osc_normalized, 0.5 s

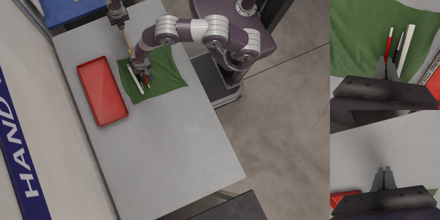R 454 -262 59, 1 0 -100, -100 -1 -1, 8. L 440 2 26, 0 0 -100, 100 5 0, 8. Base. Camera 514 528 1462, -7 -21 -98, -93 38 -1

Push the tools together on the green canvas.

[0.000, 0.000, 0.000, 0.000, 0.000, 0.000, 1.00, 0.093, -0.001, -0.005, 0.001, 0.002, -0.015, 0.99, 0.000, 0.000, 0.000]
